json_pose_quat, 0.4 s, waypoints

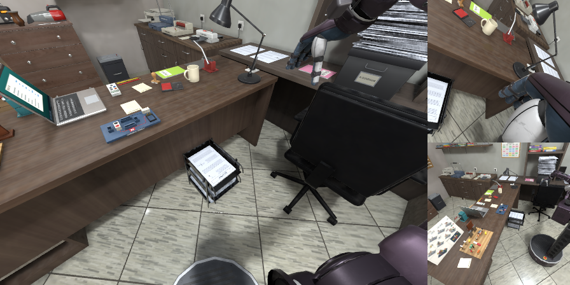R 459 -316 332, 0 0 -100, 100 0 0, 81, tips 13 -10 103, 18 89 104, 3 90 105, -11 90 102, -24 88 86. Base. Head -13 46. Camera 129 -20 481, 68 -15 -72, -22 -98 0
{"arm": {"position": [0.459, -0.316, 0.332], "rotation": [0.001, -0.707, -0.708, 0.000], "gripper": 0.081, "thumb": [0.013, -0.010, 0.103], "index": [0.018, 0.089, 0.104], "middle": [0.003, 0.090, 0.105], "ring": [-0.011, 0.090, 0.102], "little": [-0.024, 0.088, 0.086]}, "base": [0.000, 0.000, 0.000], "head": [-0.219, 0.799]}

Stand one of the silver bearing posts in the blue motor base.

{"arm": {"position": [0.459, -0.316, 0.374], "rotation": [0.000, -0.707, -0.708, 0.000]}}
